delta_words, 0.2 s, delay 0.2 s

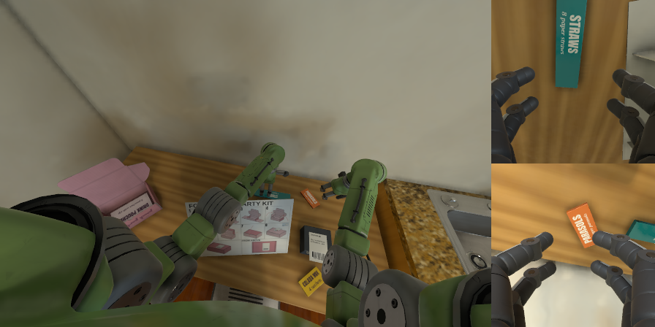R 391 686 334, -1 98 17, -100 0 -6, 40, tips 19 -28 147, 18 28 147, -18 28 147, -18 -28 146. L 102 742 407, -1 100 -1, -15 -1 -99, 81, tips 19 49 147, 18 -48 147, -18 -48 147, -18 48 146. Base. Camera 859, 0 81 59, 100 0 0

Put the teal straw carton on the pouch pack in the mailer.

R right 1 open 1i500501500m500500500r500500500 L right 50 down 1 near 2 cw 4 open 1t500500500i500500500m500500500r500500500 B500500500
